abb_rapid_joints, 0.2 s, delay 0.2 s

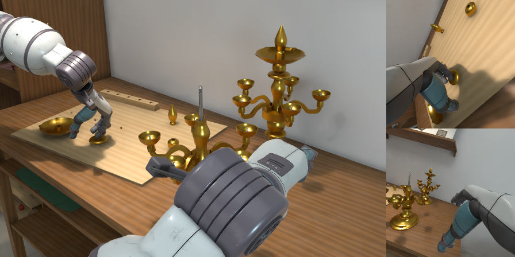R joints 28 44 34 112 85 -79 -9, 602 -498 278, 29 43 -86, 88 23 41, 119, tips 21 -14 152, 30 130 154, 6 130 155. L joints 110 60 -107 121 51 -93 74, 581 349 57, -37 35 -86, -91 -33 25, 65, tips 21 -15 153, 33 -101 155, 9 -101 155. Torso joints 469. Base. Camera 236 -939 664, 44 79 -42, 86 -50 -3
T_ROB_R: MoveAbsJ [28.0,44.5,34.5,112.2,84.8,-78.7,-8.9], vmax, fine, tool0;
T_ROB_R: g_MoveTo 119.0;
T_ROB_R: Set_thumb [21.3,-13.6,151.9];
T_ROB_R: Set_index [29.9,129.6,153.6];
T_ROB_R: Set_middle [5.7,130.3,154.5];
T_ROB_L: MoveAbsJ [109.7,60.4,-106.9,120.8,50.6,-93.0,73.8], vmax, fine, tool0;
T_ROB_L: g_MoveTo 65.0;
T_ROB_L: Set_thumb [20.8,-15.4,153.0];
T_ROB_L: Set_index [33.5,-100.8,154.7];
T_ROB_L: Set_middle [8.6,-100.8,154.7];
Set_torso [468.6];
Set_base [0.0,0.0,0.0];

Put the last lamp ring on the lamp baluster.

T_ROB_R: MoveAbsJ [27.9,44.3,34.4,112.1,84.7,-78.7,-9.1], vmax, fine, tool0;
T_ROB_R: Set_thumb [21.2,-13.5,151.9];
T_ROB_R: Set_index [30.0,129.5,153.6];
T_ROB_R: Set_middle [5.7,130.2,154.5];
T_ROB_L: MoveAbsJ [108.8,55.6,-106.3,121.1,51.0,-94.7,75.6], vmax, fine, tool0;
T_ROB_L: g_MoveTo 65.3;
T_ROB_L: Set_thumb [21.0,-15.1,153.0];
T_ROB_L: Set_index [33.7,-100.9,154.8];
T_ROB_L: Set_middle [8.6,-100.8,154.6];
Set_torso [469.9];
Set_base [-0.1,-0.1,0.0];
